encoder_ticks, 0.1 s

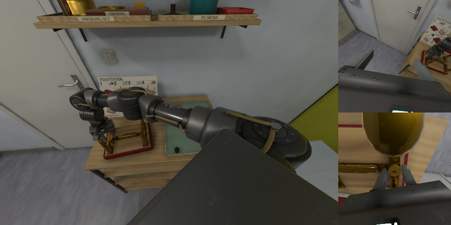R joints 80 -10 -86 32 -84 -11 145, 615 -20 902, 1 0 -100, 24 97 0, 39. L joints 1 108 26 139 -55 -7 -48, 473 393 1266, 79 -17 -59, -27 -96 -9, 110. Torso joints 793. Base. Head -41 46. Camera 111 -52 1490, 52 -45 -72, -66 -76 0
2954,1930,1070,2407,1090,1926,3695,39,2063,3274,2348,3625,1419,1969,1507,110,793,0,0,2048,1582,2572

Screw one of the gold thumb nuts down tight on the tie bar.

2985,1941,930,2479,1143,2053,3548,39,2061,3273,2347,3627,1420,1966,1507,110,795,0,0,2048,1583,2572
